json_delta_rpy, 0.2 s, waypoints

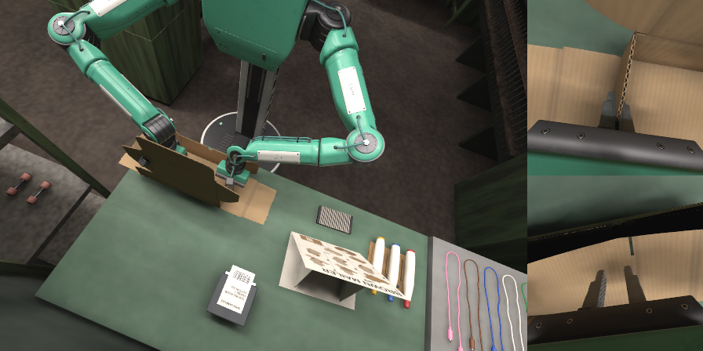R 549 -90 37, 4 8 -100, -1 -100 -8, 28. L 556 130 18, 38 -1 -93, -2 -100 0, 2. Base. Camera 866 256 864, -46 -3 -89, -35 92 15

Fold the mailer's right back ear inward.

{"right": {"position": {"x": 4.4, "y": -39.6, "z": 4.9}, "rotation": {"roll": 8.1, "pitch": -2.6, "yaw": -1.2}, "grip": 0.00}, "left": {"position": {"x": 1.8, "y": 1.8, "z": -13.5}, "rotation": {"roll": 0.1, "pitch": 2.1, "yaw": 0.3}, "grip": 0.00}, "base": {"forward": -0.2, "left": 0.0, "turn_left": 0.0}}
